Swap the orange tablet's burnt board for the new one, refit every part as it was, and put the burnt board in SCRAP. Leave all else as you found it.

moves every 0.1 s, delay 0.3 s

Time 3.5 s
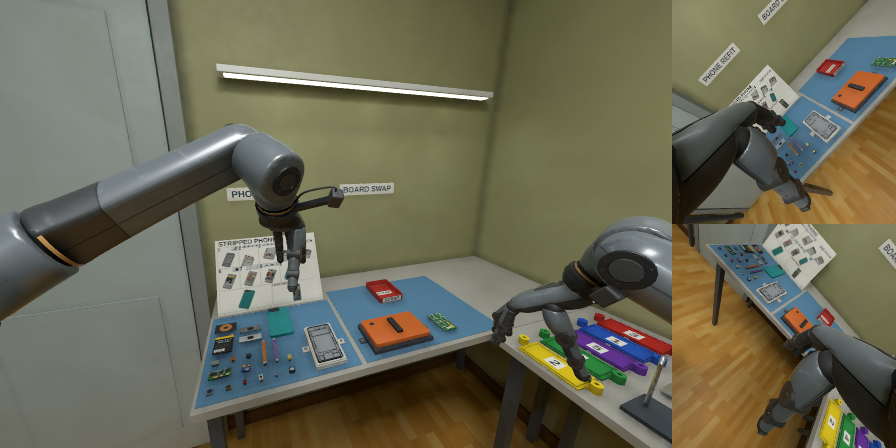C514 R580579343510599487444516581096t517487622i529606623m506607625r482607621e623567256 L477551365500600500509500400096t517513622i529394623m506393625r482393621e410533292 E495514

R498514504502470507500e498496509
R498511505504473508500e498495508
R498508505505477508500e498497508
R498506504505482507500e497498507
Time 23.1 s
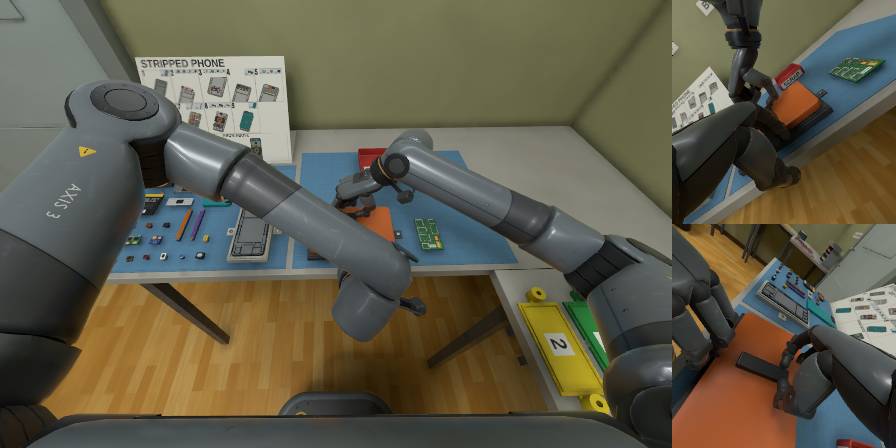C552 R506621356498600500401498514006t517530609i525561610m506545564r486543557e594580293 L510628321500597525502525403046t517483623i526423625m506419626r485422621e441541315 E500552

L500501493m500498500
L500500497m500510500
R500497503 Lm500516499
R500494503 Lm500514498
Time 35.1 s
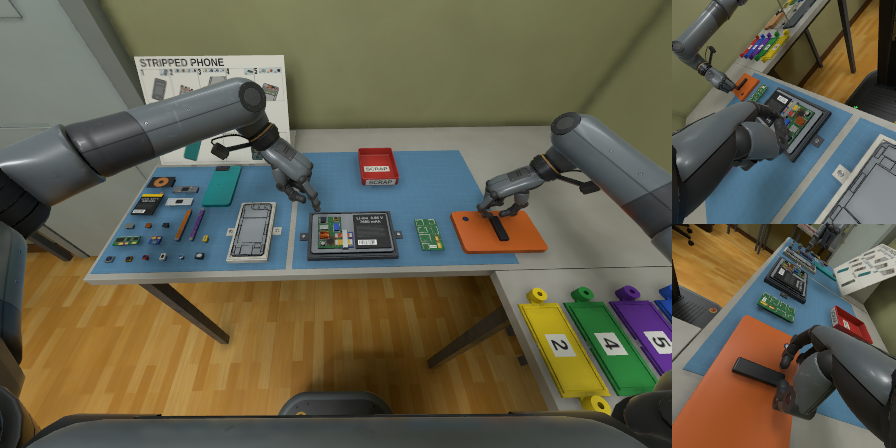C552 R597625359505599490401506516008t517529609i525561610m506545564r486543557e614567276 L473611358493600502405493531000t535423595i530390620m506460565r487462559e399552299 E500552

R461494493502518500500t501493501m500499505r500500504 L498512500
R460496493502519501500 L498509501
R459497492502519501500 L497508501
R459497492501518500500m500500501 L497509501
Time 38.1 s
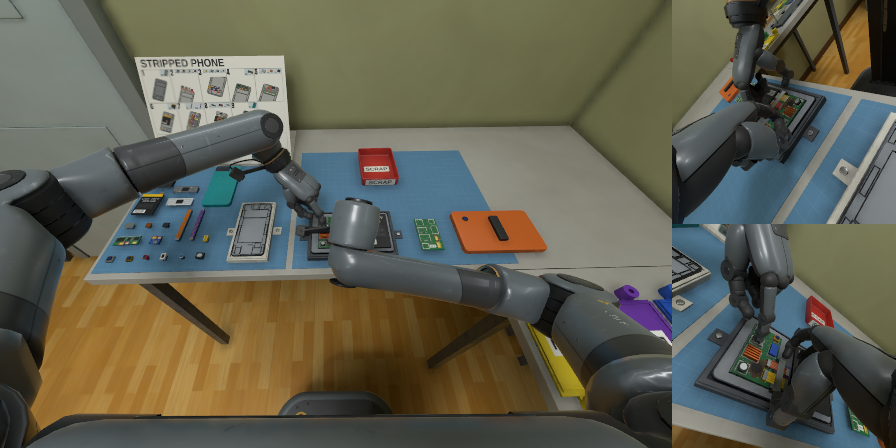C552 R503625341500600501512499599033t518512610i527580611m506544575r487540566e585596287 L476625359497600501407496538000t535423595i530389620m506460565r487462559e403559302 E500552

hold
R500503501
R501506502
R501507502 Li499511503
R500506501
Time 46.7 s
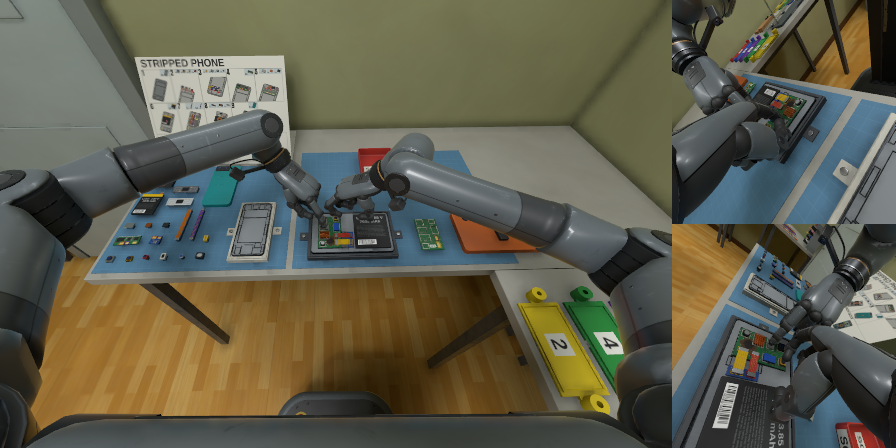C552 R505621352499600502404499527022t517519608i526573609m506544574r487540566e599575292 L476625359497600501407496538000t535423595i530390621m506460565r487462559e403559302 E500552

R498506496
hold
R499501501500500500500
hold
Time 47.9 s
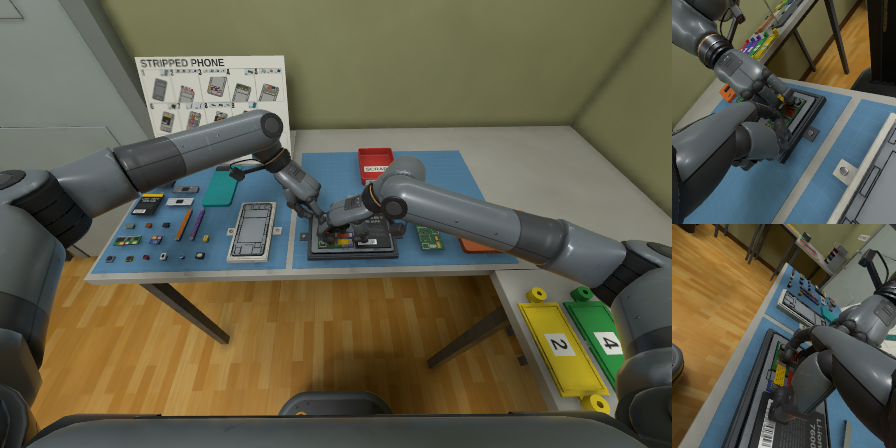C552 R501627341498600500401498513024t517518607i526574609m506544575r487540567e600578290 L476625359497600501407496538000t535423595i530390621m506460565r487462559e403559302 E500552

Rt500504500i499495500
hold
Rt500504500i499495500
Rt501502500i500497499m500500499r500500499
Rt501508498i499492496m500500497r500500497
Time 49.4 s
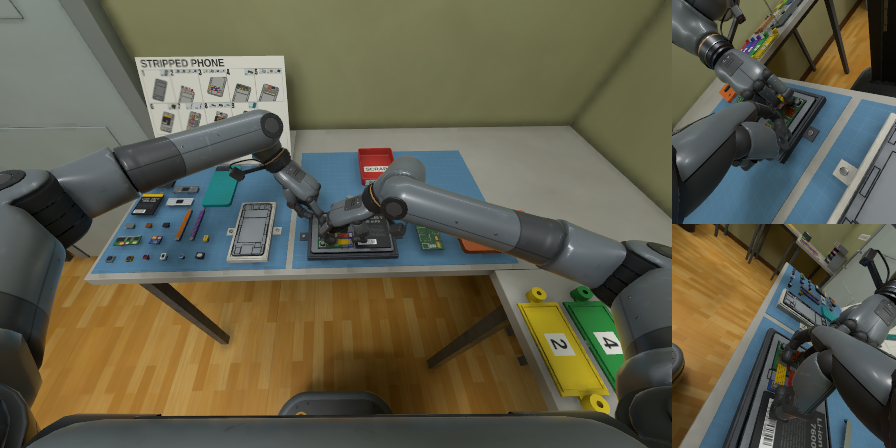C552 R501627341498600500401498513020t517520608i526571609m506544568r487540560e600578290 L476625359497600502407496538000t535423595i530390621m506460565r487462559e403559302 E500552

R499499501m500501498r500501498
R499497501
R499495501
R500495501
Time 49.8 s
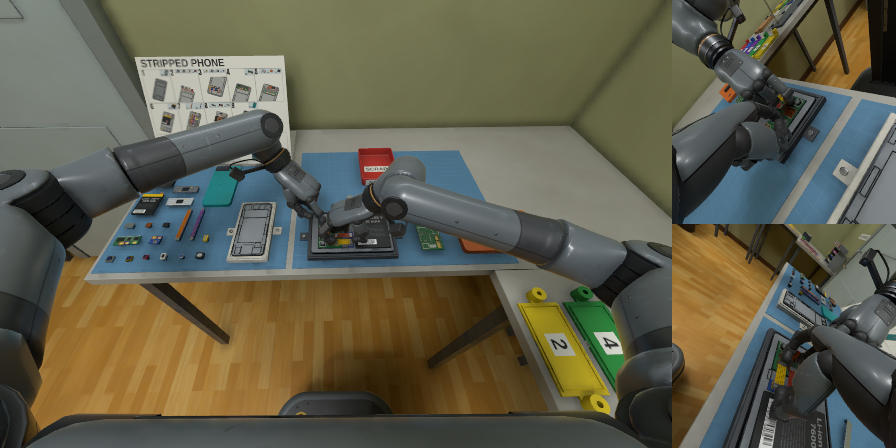C552 R501627341498600500401499513020t517521608i526571609m506544565r487541558e600578290 L476625359497600501407496538000t535423595i530390621m506460565r487462559e403559302 E500552

R500493501
R500492501
R500494502
Li499511503
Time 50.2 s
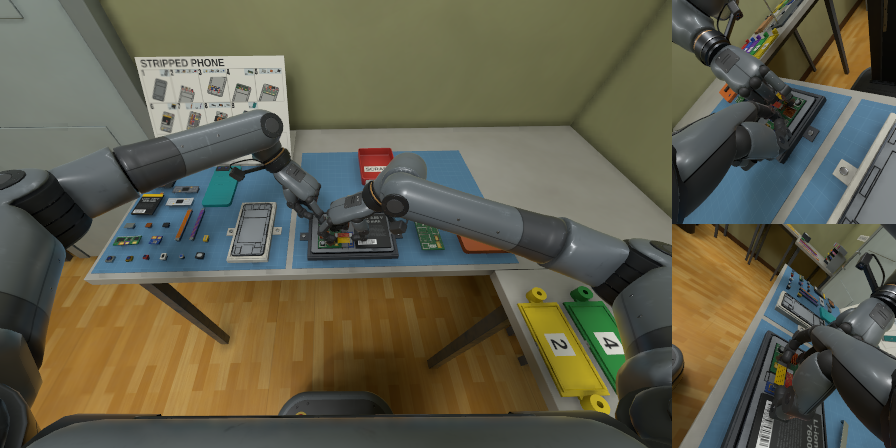C552 R501625341498600500401498513021t517520608i526571609m506545564r487542556e600577290 L476625359497600501407496538000t535423595i530390621m506460565r487462559e403559302 E500552

hold
hold
R505497506500501500500
R511494514500502499500
R520494524500505499500
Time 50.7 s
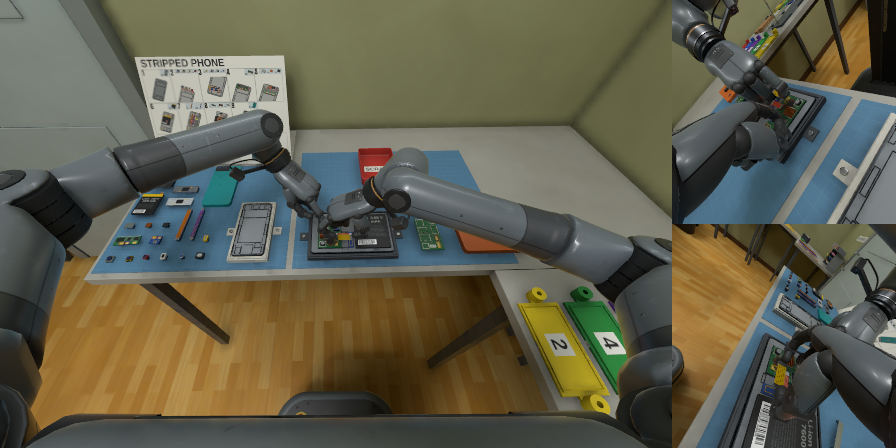C552 R501622341498600500401498513021t517520608i526571609m506545564r487542556e600576290 L476625359497600501407496538000t535423595i530390620m506460565r487462559e403559302 E500552

R528497533500507500500
R533500538499507500500
R535503540499508499500
R535507540500508499500e500494503
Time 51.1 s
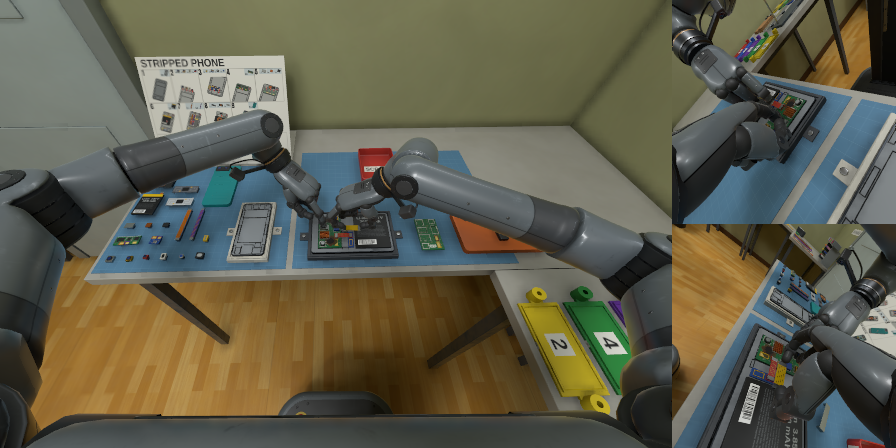C552 R508620348499600500402499519021t517520608i526571609m506545564r487542556e601574290 L476625359497600501407496538000t535423595i530390620m506460565r487462559e404559302 E500552

R535512539500508499500
R531517535500507499500
R524522528500506499500
R514521517501505499500
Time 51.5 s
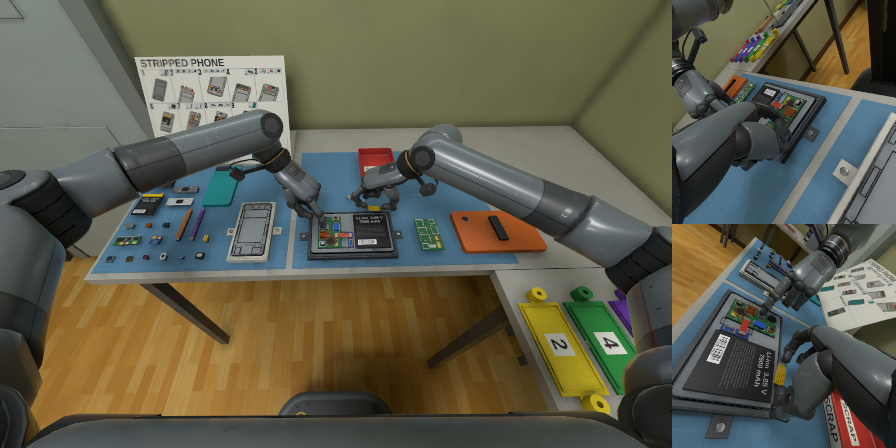C552 R523622365499600500405499530021t517520608i526571609m506545564r487542556e602572291 L476625359497600501407496538000t535423595i530390620m506460565r487462559e403559302 E500552

R506517508501503500500 Li499510504
R501512502
R500508501
R500505501 Li499510503
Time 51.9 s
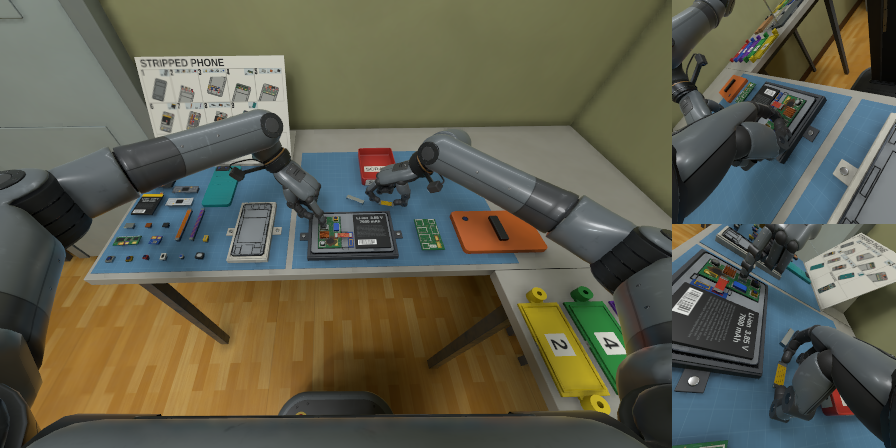C552 R531630375500600500407500538021t517520608i526571609m506545564r487542556e599574292 L476625359497600501407496538000t535423595i530390620m506460565r487462559e403559302 E500552

Li499509503
hold
hold
R500502501 Li499510503
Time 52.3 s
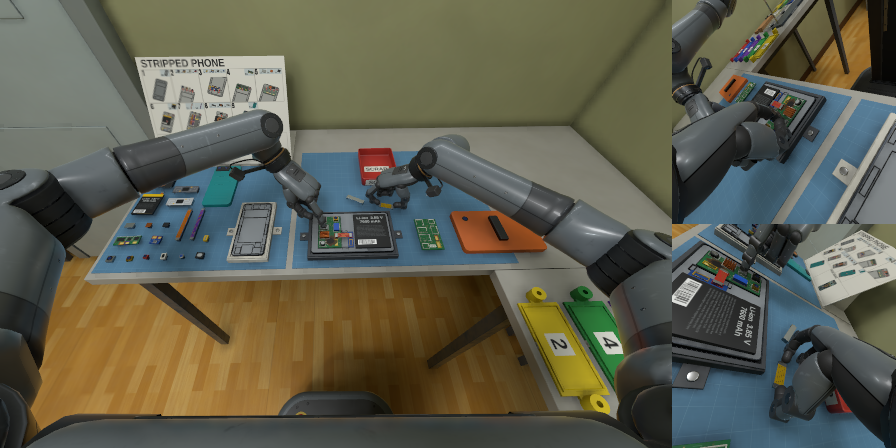C552 R532632375500600500408500538021t517520608i526571609m506545564r487542556e599575292 L476625359497600502407496537000t535423595i530390621m506460565r487462559e404559302 E500552

R500501501t501513496i499488495r500501500
Rt501504499i500496499r500501500 Li499510502
Rt500499500i500501500r500499500 Li499509502
Rt500498500r500499500
Rt500497500i500502500
Rt500497500i500505500m500499503r500499503 Li499510503
Rm500500506r500499505
Rm500500506r500500507
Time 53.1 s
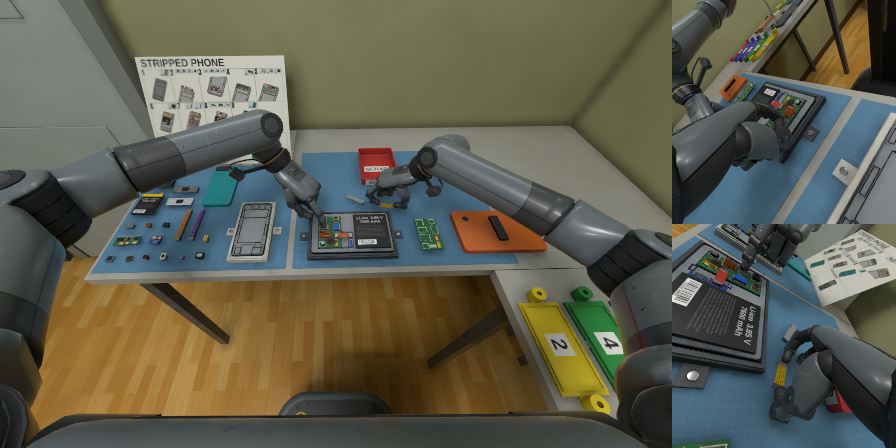C552 R532632375500600500408500538022t517519608i526571610m506545564r487542556e599575292 L476625359497600501407496538000t535423595i530390620m506460565r487462559e403559302 E500552

R499499501m500500506r500499506
R499495500500502500500m500499505r500499505
R499490499500505500500t501503499i500497499m500500504 Li499510504
R497487496500511500500t500509499i499491499r500500502
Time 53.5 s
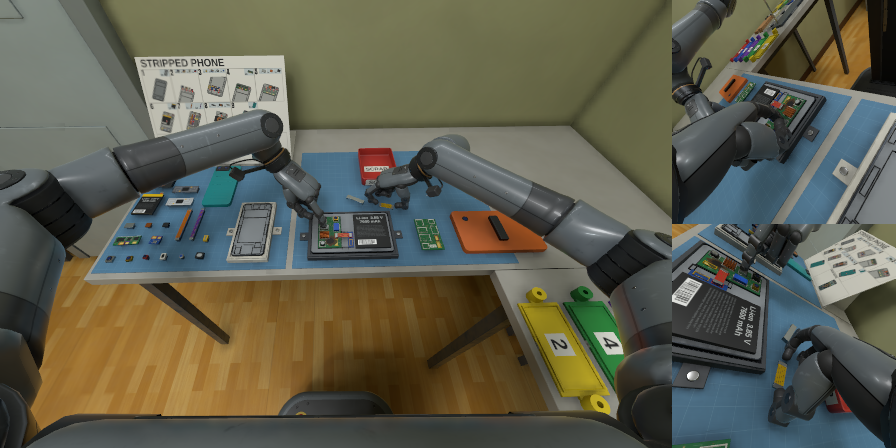C552 R532632375500600500408500538027t517517608i527576610m506544570r487541563e599575292 L476625359497600501407496538000t535423595i530390620m506460565r487462559e403559302 E500552

R493486493500516500500t500512500i499488500m500500501
R490489490500517500500i499488500
R489492488500517500500t500506500i499495500
R488493487500518501500t500504500i499496500
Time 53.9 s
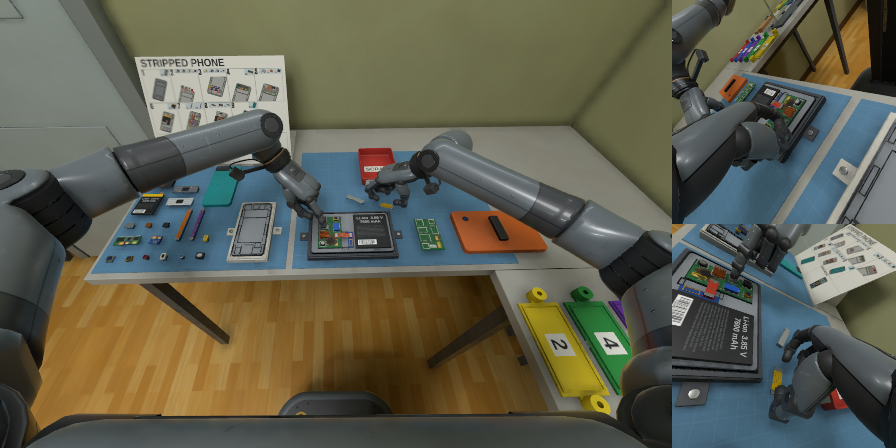C552 R531627374500600500413500549018t517522607i526570609m506544574r487540567e601574290 L476625359497600501407496538000t535423595i530390621m506460565r487462559e403559302 E500552

R487495486501518501500t500499500i500499500
R487497485501518500500t501497499i500494498m500500499r500500499
R486498485500518500500t500498500i500499500m500500501r500501500e499508496 Li499509503
R486498486500518501500m500500501r500501500
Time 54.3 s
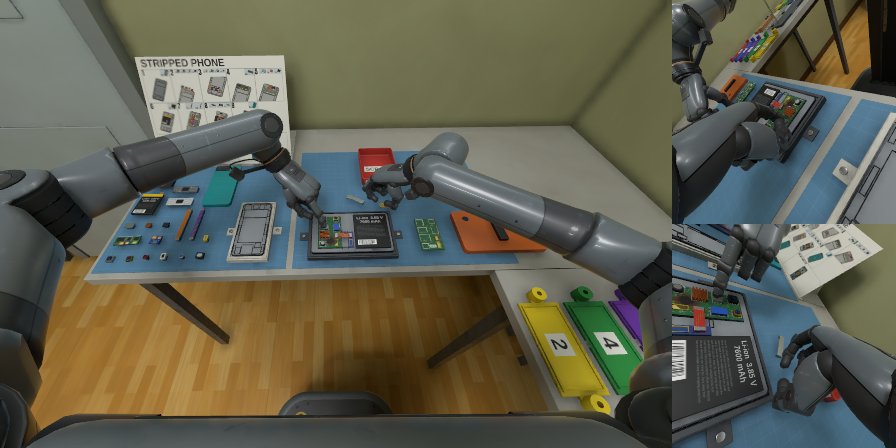C552 R526623368499600501429499570005t517531608i525561609m506544575r487540567e605574286 L476625359497600501407496538000t535423595i530390621m506460565r487462559e403559302 E500552

R486498486500518501500t501507498i500496498m500500499r500500499 Li499509502
R486499485500518500500t500502500i500501500m500500499r500499500
R487500485500518500500t500502499i500500499 Li499510502
R487501485500518500500t499500501i500503502m500500501 Li499510503
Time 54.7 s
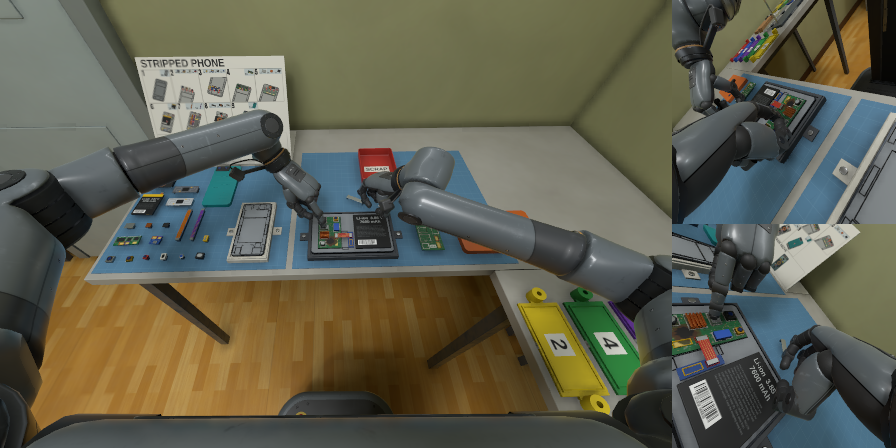C552 R520622361499600502450498587006t517529608i525559609m506544575r487541567e605578284 L476625359497600501407496538000t535423595i530390621m506460565r487462559e404559302 E500552

R486501485500518500500i500502501
R486502486500518500500 Li499511503
R486503486500517500500
R486503486501517500500 Li499511504
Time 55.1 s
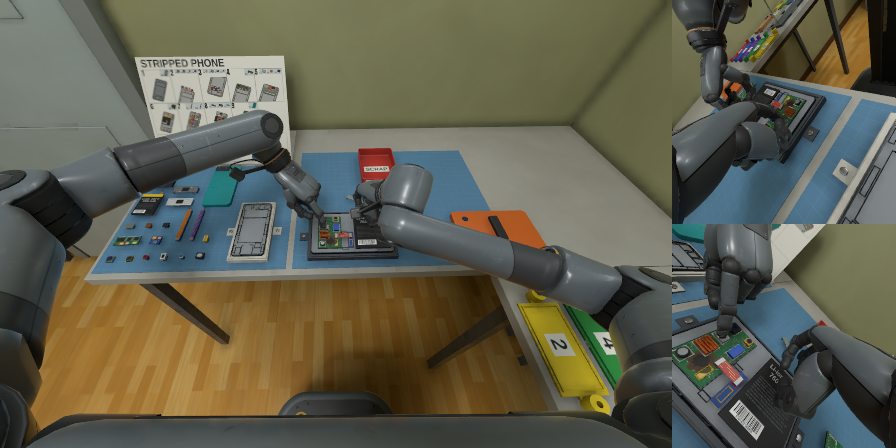C552 R515621354499600503476497597003t517532607i525559609m506544575r487540567e601585284 L476625359497600501407496538000t535423595i530390620m506460565r487462559e403559302 E500552

R487505486501517500500e481512506 Li499512504
R491508490500514500500
R494510494500509500500 Li499511504
R497507497500505500500
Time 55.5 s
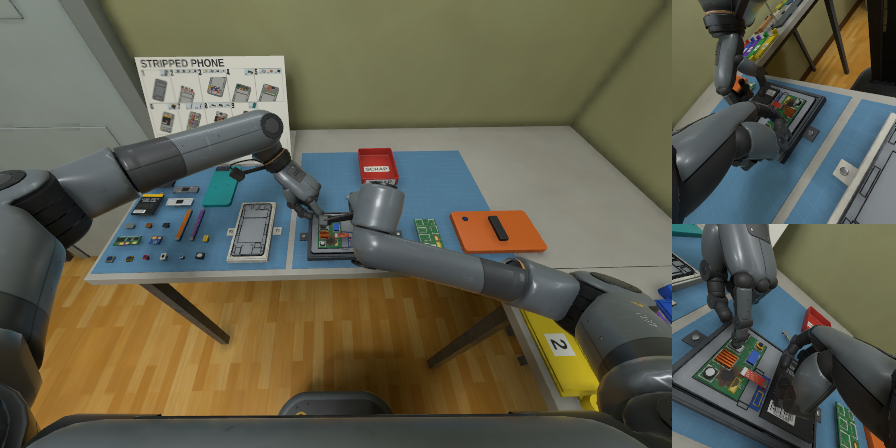C552 R509622348499600504499496600003t517532608i525560609m506544575r487540567e592592286 L476625359497600501407496538000t535423595i530390620m506460565r487462559e403559302 E500552

R499503500
hold
Li499510503
hold
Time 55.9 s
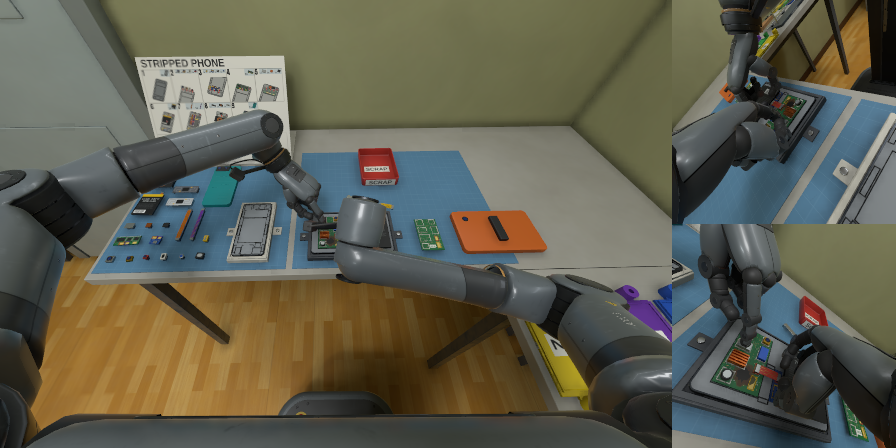C552 R507625345499600505515495599003t517532608i525560609m506544575r487540567e587595287 L476625359497600501407496538000t535423595i529390621m506460565r487462559e404559302 E500552

R501503501499500500500
R502506501
R502507501
R501506501
Li499510502
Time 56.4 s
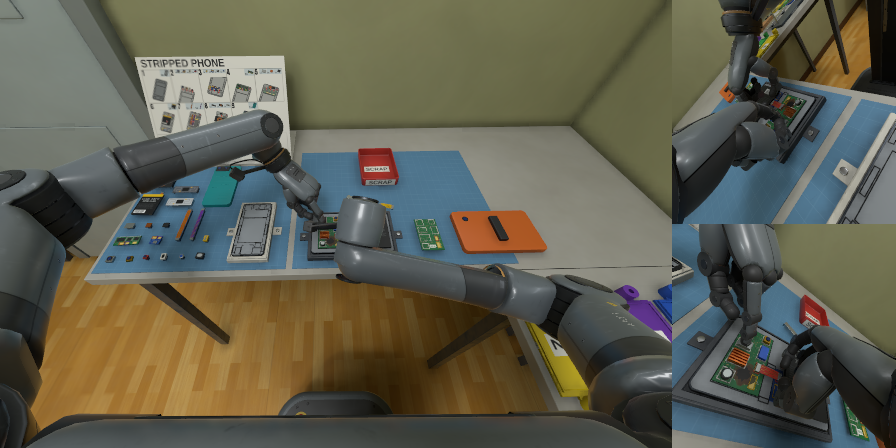C552 R507626345500600504515496599003t517532608i525560609m506544575r487540567e587596287 L476625359497600501407496538000t535423595i530390621m506460565r487462559e404559302 E500552

hold
Rt500503500i500497500
Rt500505500i499495500
Ri499495500 Li499511503
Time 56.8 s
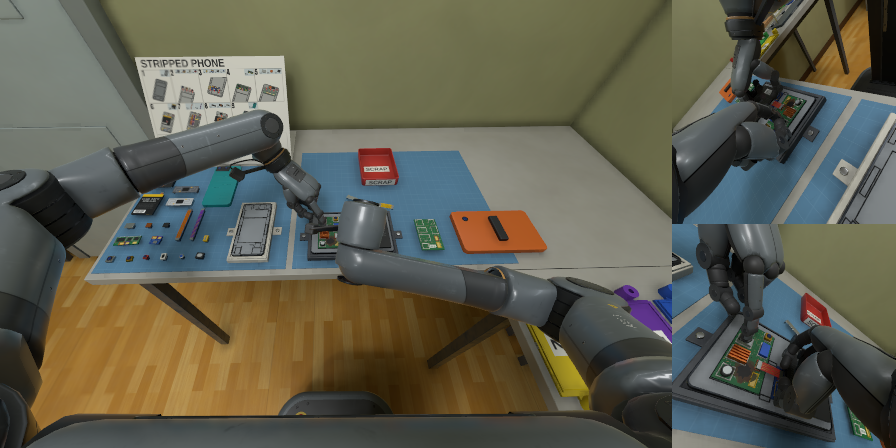C552 R507627345499600504515496599003t517532607i525560609m506544575r487540567e588596286 L476625359497600501407496538000t535423595i530390620m506460565r487462559e403559302 E500552

Rt500499500i499495500 Li499510503
Rt501502498i500498498m500500499 Li499510504
Rt501507496i499494495m500500497r500501498
Rt502513494i499490493r500500497 Li499511504
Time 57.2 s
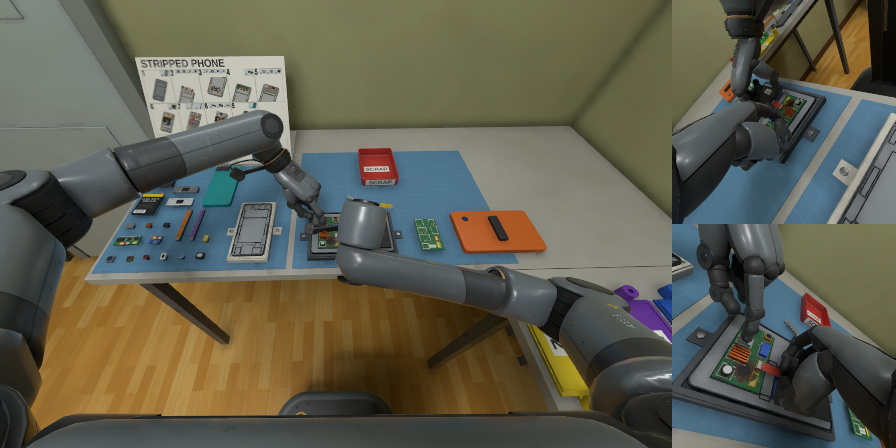C552 R507627345499600504515496599000t517534608i525557610m506544575r487540567e588596286 L476625359497600502407496537000t535423595i530390620m506460565r487462559e403559302 E500552

Rt503516492i499487491m500500497r500500497
Rt503514493i499486491m500500497r500500497
Rt503515493m500500497r500500497
Rm500500497r500500497
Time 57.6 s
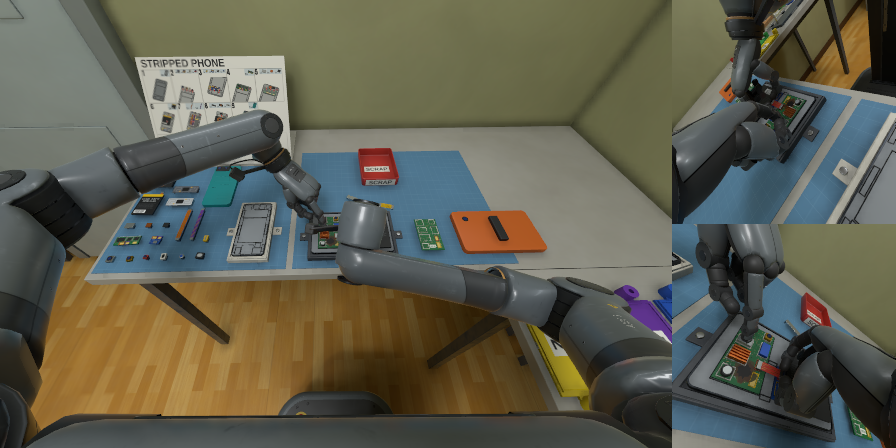C552 R507627345499600504515496599000t517534607i525556609m506544572r487540564e588596286 L476625359497600501407496538000t535423595i530390621m506460565r487462559e404559302 E500552

Rm500500497r500500497
hold
Rm500500497r500501497 Li499511503
hold
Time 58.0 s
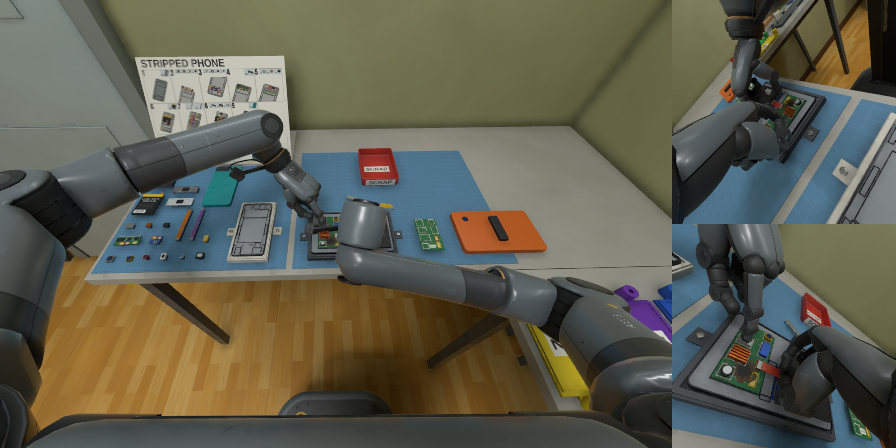C552 R507627345500600504515496599000t517535607i525557609m506544568r487540561e588596286 L476625359497600501407496538000t535423595i530390621m506460565r487462559e403559302 E500552

hold
R500501501m500501498r500501499
R500499501
R500498501
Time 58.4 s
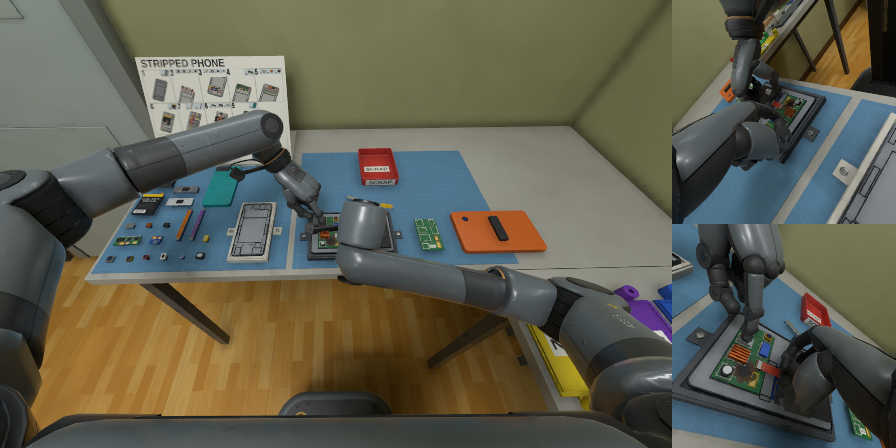C552 R507627345499600504515496599000t517535607i525557609m506544565r487541558e588596286 L476625359497600501407496538000t535423595i530390621m506460565r487462559e404559302 E500552

R500496501
R500494501
R500494501
R500493502
R500492502 Li499510503
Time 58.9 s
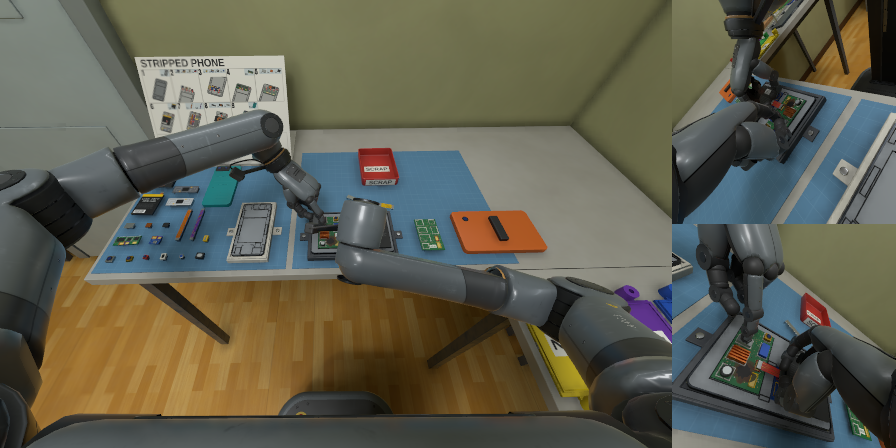C552 R507627345500600504515496599000t517535608i525557609m506545564r487542557e588596286 L476625359497600501407496538000t535423595i530390621m506460565r487462559e404559302 E500552

R500494501
hold
R499501501
hold
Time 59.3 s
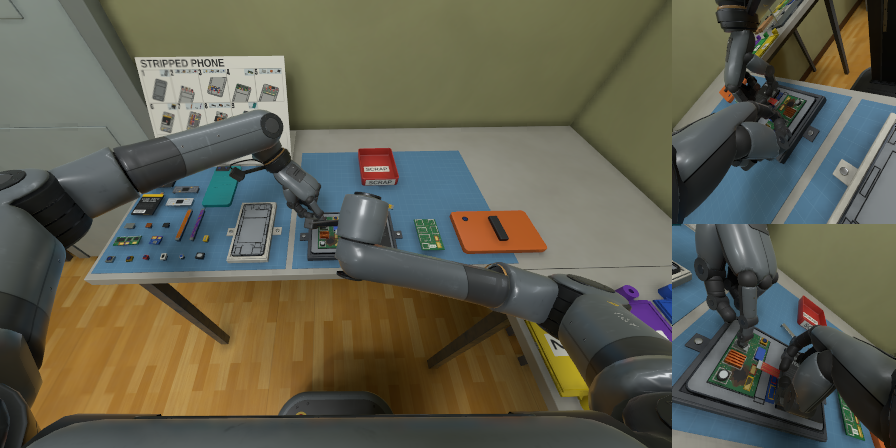C552 R507623345499600504515496599000t517535608i525556609m506545563r487542557e588595287 L476625359497600501407496538000t535423595i529390621m506460565r487462559e404559302 E500552

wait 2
R506497505 L501504499
R513494511499502500500 L505499498
R523495518499504500500 L504494498
R531496525499505499500e515489498 L501489499501498502500i500506502
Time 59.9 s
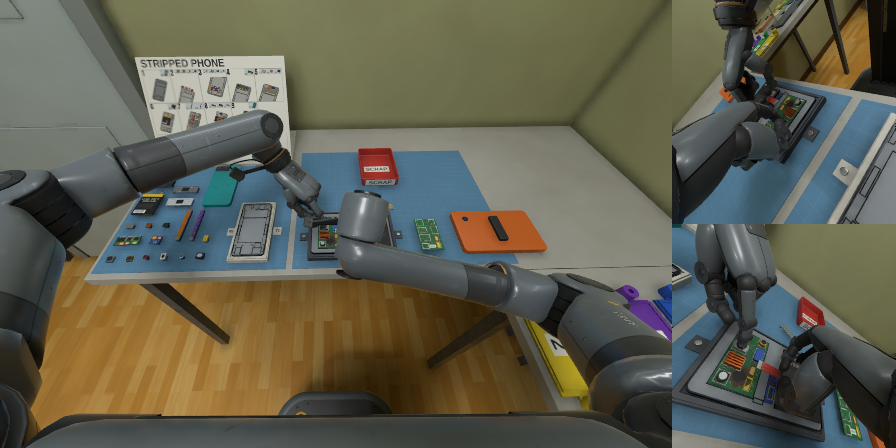C552 R507623345500600504515496599000t517535608i525556609m506545563r487542557e587595287 L476625359497600501407496538000t535423595i529390621m506460565r487462559e403559302 E500552

R538498529499505499500e517486498 L494485499501491501500i500498500
R540499530499506500500 L487485498501485501500i501492498
R541503530499506499500 L481489498500482501500i501492497
R541505530499506499500 L478493498500481500500i501494498
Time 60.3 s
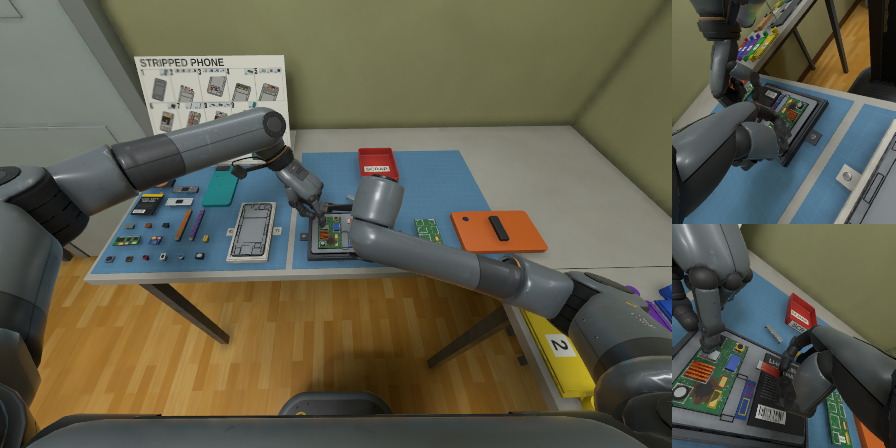C552 R517621352500600502520498598000t517535608i525556609m506545563r487542557e592592286 L477622358494600502407494536000t535423595i529400624m506460565r487462559e403557302 E500552

R540508530499506499500 L477496498500481500500e478488481
R539511529499506499500 L477497498500482500500
R534516525500505499500 L477498498499482500500
R526519519500504499500 L476500498499481500500
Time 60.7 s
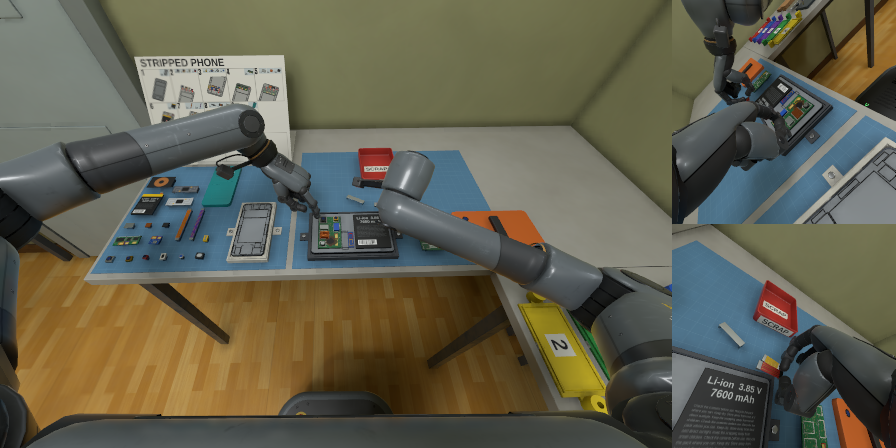C552 R532621364501600501527499596000t517535608i525556609m506545563r487542557e597588285 L471617357493600501401493515000t535423595i529392621m506460565r487462559e394553295 E500552

R515518511500503500500 L476501498500481500500
R505514504500502500500e499501500 L477501498500482500500
R501511501 L477502497500482500500
R501507500 L478504498500482500500
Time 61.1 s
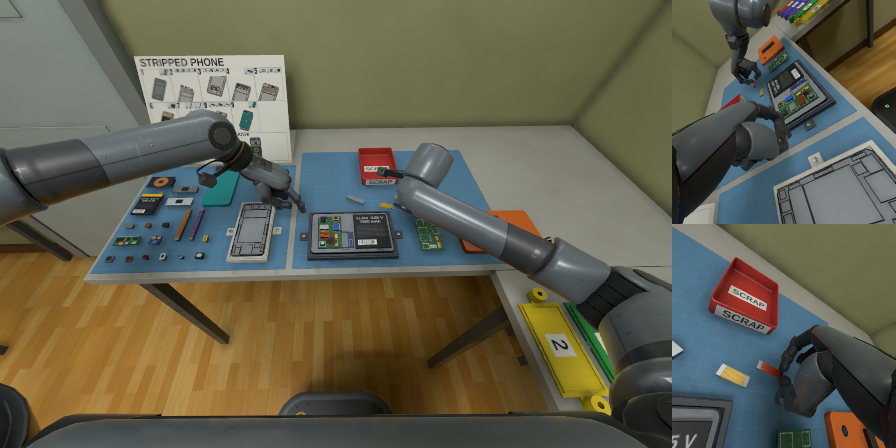C552 R549628376502600499536501593000t517535608i525556609m506545563r487542557e599587284 L459616356493600499402493483000t535423595i530390621m506460565r487462559e385549286 E500552

R500504499 L482507498500484500500
L486509499500487500500
L493506500500493500500
hold
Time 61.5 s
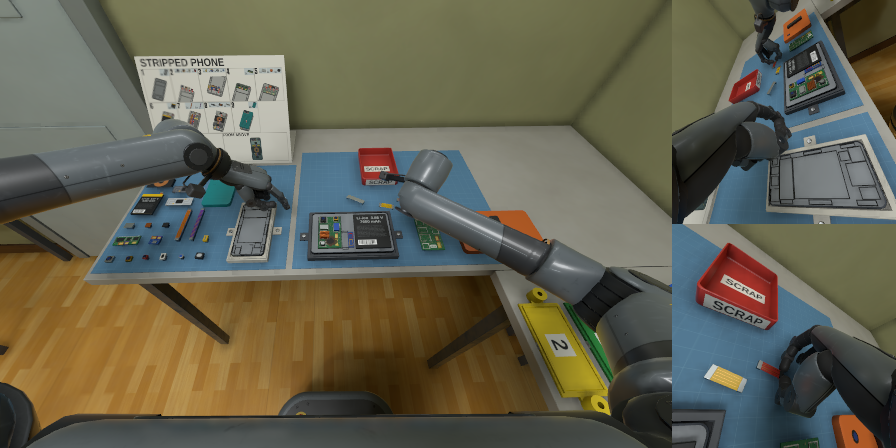C552 R551632378502600499537500593000t517535608i525556609m506545563r487542557e598587284 L449617355494600497410493457000t535423595i530390621m506460565r487462559e380545278 E500552

hold
R500502499 L500500500500500500500
R500501499t502511494i499489494r500501500
Rt501504498i500496498r500501500
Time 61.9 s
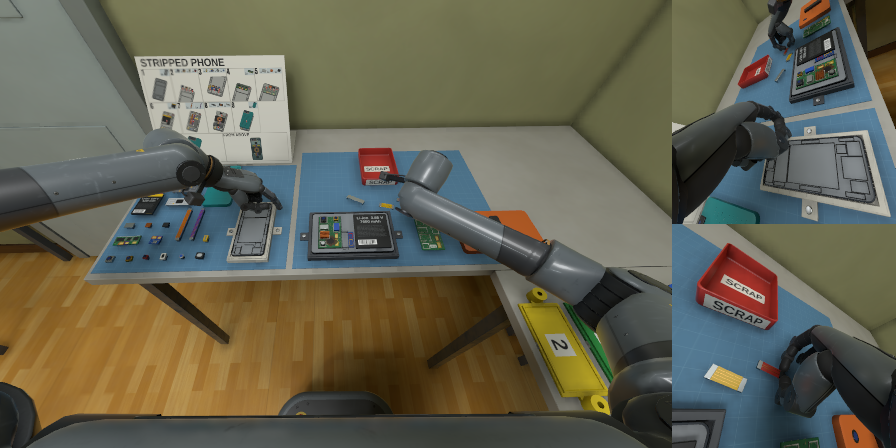C552 R551632378502600499537500593000t516535608i525556609m506545563r487542557e598587284 L446619355494600496416493446000t535423595i530390621m506460565r487462559e378545275 E500552

Rt500499500i500501500r500499500
Rt500498500r500499500 L500500500
Rt500497500i500503500
Rt500497500i500503500
Ri500504500m500499505r500499504
Rm500498507r500498506
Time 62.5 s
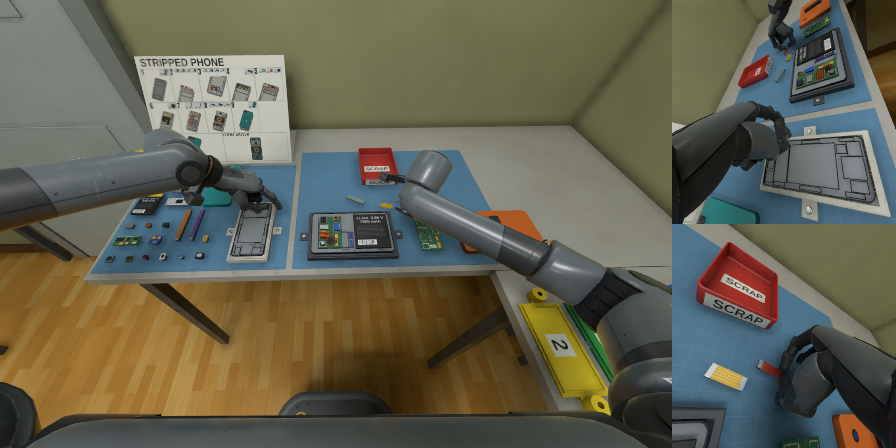C552 R551632377502600498537501593000t516534608i525557609m506545563r487542557e598587284 L446619355494600496416493446000t535423595i530390621m506460565r487462559e378545275 E500552

Rt501499500m500499507r500498506
Rm500500506r500500506
R499499500
R498494500500498500500m500500503
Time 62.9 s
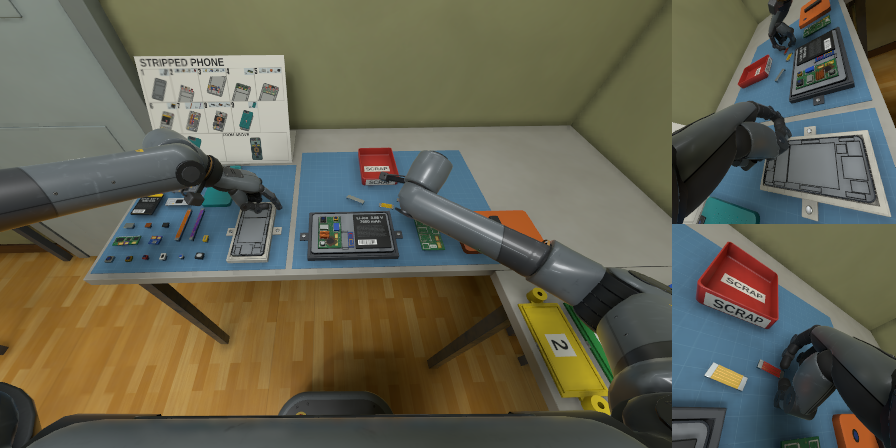C552 R551632377502600498537501593004t516531608i525561609m506544568r487540560e598587284 L446619355494600496416493446000t535423595i530390621m506460565r487462559e378545275 E500552

R497488499500495500500r500500501
R492485496500489500500
R486485494500484501500t500499500i500502500
R482487492500482501500
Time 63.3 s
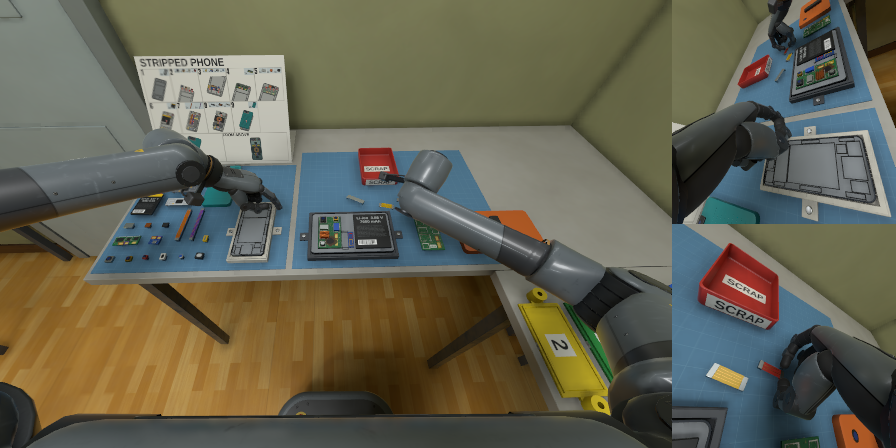C552 R550631377502600498536501593005t517530608i525561609m506543574r487540566e598587284 L446619355494600496416493446000t535423595i530390621m506460565r487462559e378545275 E500552

R480490491500482501500
R479493491500482501500t500499500
R477494491500481501500
R477495491500481501500e504493501
